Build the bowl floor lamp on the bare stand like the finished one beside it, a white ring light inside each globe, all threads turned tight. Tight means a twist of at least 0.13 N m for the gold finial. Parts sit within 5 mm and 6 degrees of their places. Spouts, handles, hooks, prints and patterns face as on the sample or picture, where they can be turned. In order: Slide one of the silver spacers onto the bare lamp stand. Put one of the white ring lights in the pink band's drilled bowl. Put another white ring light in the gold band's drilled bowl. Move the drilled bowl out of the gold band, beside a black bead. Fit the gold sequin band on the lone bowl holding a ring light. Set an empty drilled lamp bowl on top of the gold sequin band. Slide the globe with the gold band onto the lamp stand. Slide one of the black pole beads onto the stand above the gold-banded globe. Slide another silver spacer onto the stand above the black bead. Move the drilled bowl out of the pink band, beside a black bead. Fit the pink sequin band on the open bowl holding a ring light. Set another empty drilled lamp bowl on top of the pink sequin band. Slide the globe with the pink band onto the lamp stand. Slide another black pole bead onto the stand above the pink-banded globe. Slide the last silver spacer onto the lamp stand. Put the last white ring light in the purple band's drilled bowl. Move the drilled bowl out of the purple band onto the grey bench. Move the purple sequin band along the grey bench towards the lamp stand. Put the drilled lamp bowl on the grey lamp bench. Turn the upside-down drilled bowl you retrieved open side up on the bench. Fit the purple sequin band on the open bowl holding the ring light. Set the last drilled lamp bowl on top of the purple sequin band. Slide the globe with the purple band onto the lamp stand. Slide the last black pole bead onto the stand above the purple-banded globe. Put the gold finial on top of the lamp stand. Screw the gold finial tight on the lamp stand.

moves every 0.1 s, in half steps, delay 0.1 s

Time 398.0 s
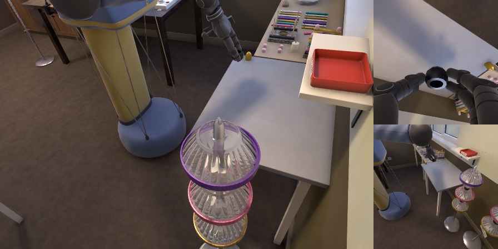C546 R536635481544590499502500600042t500467676i515531678m485532678e425539405

R475446405500506500500e411480475
R473450406499508501500e419474481
R475450408499508501500
R475450408500506500500
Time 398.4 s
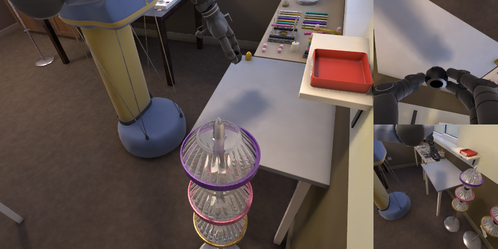C546 R531625460544590498506500600042t500467676i515531678m485532678e407533400

R475446405500506500500
R472450408499508501500e431484491
R473450406497508500500e437482495
R475448408499506499500
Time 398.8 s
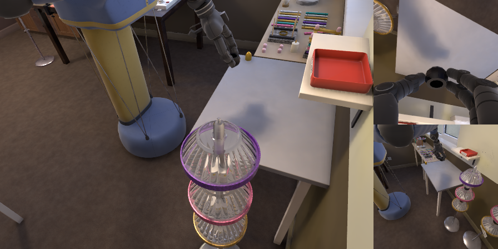C546 R525615439543590496511499599042t500467676i515531678m485532678e391530397

R475450408500506500500
R472450405499508501500
R473450403499508501500
R475450408500506500500e459488502
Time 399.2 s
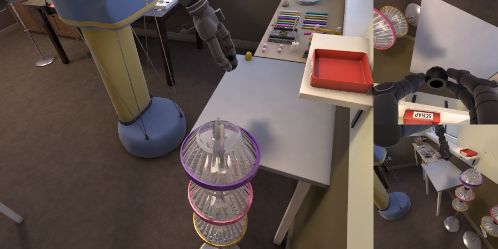C546 R520604418543590494516500599042t500467676i515531678m485532678e379528397

R473450406499506499500e462490502
R473450406497506500500e467490502
R475452405497506500500
R476452406499506501500
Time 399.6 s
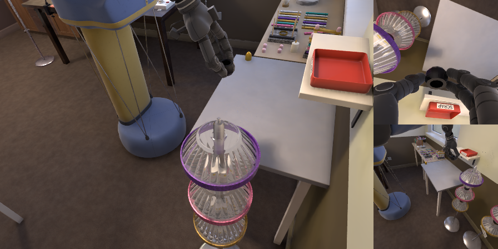C546 R514595397543590492520500598042t500467676i515531678m485532678e370526397

R475452405499506501500
R476454404500506500500
R476456404499506499500e491486502
R476456404497506500500e496472504
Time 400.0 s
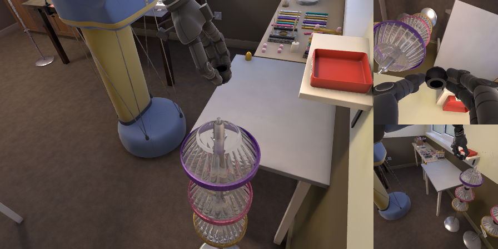C546 R509585376543590491523499597042t500467676i515531678m485532678e367524397

R479458404497506500500e504468504
R482464404e515478502
R487476416499504501500e520490501
R494488430e524496500
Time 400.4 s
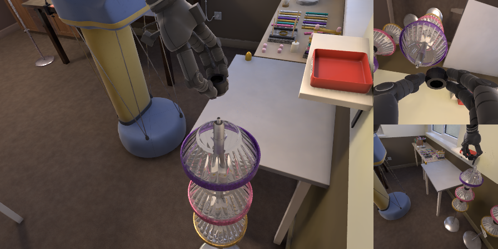C546 R505578355543590489526499596042t500467676i515531678m485532678e367518398

R504500456497502500500e523500499
R507508478497502500500
R503506495
hold
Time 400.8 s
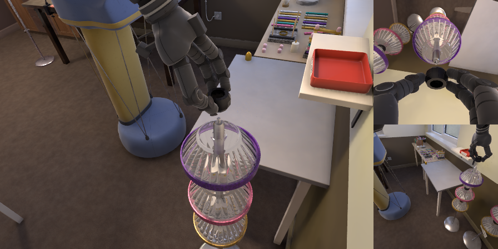C546 R505578343542590488528499596042t500467676i515531678m485532678e371517398

hold
hold
hold
hold
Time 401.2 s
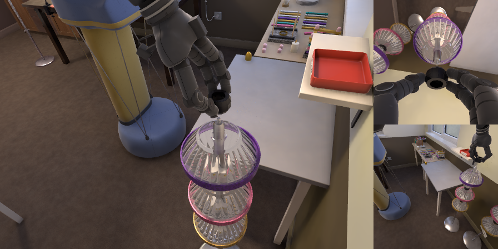C546 R505578343542590488528500596042t500467676i515531678m485532678e371517398

hold
R500494506
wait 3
R498506504
R498518504500500497500
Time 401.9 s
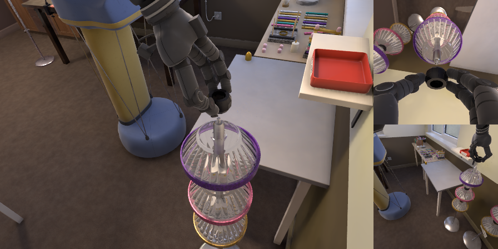C546 R505578343542590488528500596042t500467676i515531678m485532678e371517398

R498530504
R497538503
R498536504501498499500
R500524503
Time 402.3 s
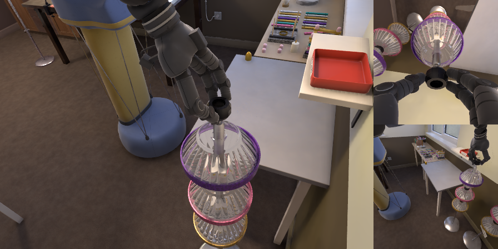C546 R505585343543589488528499596042t500467676i515531678m485532678e369521398

R498516504
R498518504
R498518504
R500520503
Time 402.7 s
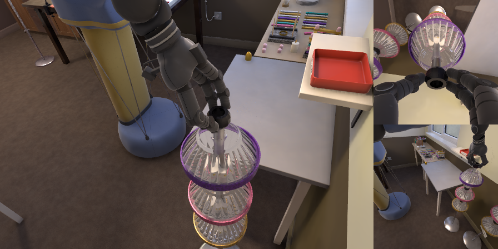C546 R505590343544589489527499596042t500467676i515531678m485532678e369523397

R500526503
R498532504
R498526504e504508499
R498516504t500510498i500492498m500490498
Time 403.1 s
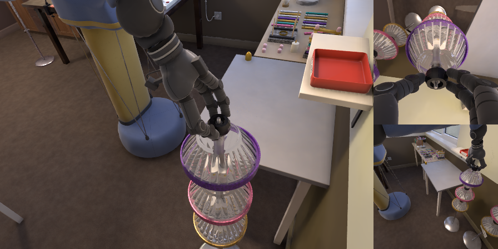C546 R505597343543589489527499596042t500467676i515531678m485532678e368526397

R498504504t500504499i500497499m500497499
Rt500499500i500501500m500501500
Rt500498500i500502500m500502500
R500496503t500497500i500503500m500503500
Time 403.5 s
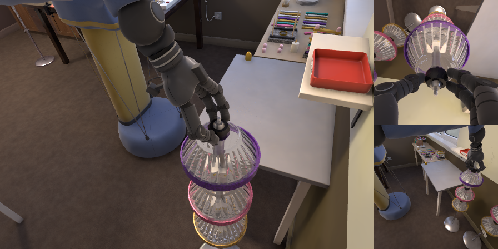C546 R505599343544589489527499596045t500466676i515533678m485534678e368526397

Rt500496500i500504500m500504500
Rt500491500i500509500m500509500
Rt500493500m500507500
Rt500495500
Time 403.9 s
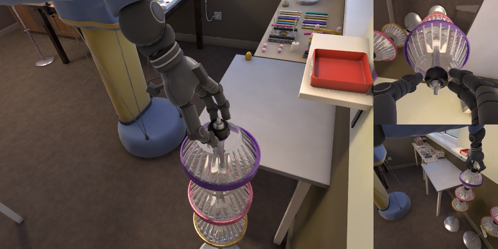C546 R505599343544589489527498596057t500460676i515538678m485539678e368526397

Rt500498500
hold
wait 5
R485492508
R470490511t500504500i500496500m500495500
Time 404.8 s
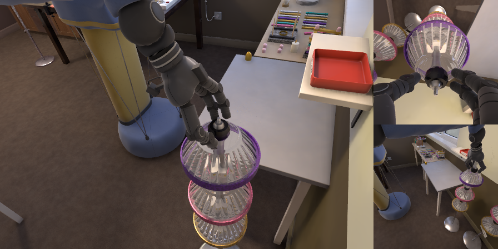C546 R505599343544589489527499596063t500456676i515542678m485542678e368526397

R452486515t500505500i500495500
R445484522m500495500
R452486521t500501500i500499500m500499500
R467490523501498501500t500504499i500497499m500496499
